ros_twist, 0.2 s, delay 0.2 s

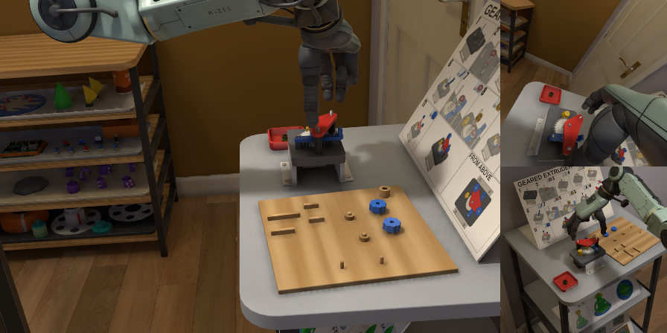R 544 -94 139, 1 0 -100, 65 76 0, 100, tips 20 -4 149, 31 116 150, 8 116 150, -13 48 79. Camera 193 -927 483, 22 86 -45, 96 -28 -7

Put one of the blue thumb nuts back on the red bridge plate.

twist: {linear: {x: 0.008, y: -0.070, z: -0.028}, angular: {x: -0.01, y: -0.02, z: 0.07}}
gripper: {position: 0.073}
thumb: {thumb_x: -0.004, thumb_y: 0.037, thumb_z: 0.000}
index: {index_x: 0.000, index_y: -0.038, index_z: 0.000}
middle: {middle_x: 0.000, middle_y: -0.037, middle_z: 0.000}
ring: {ring_x: 0.000, ring_y: 0.000, ring_z: 0.000}
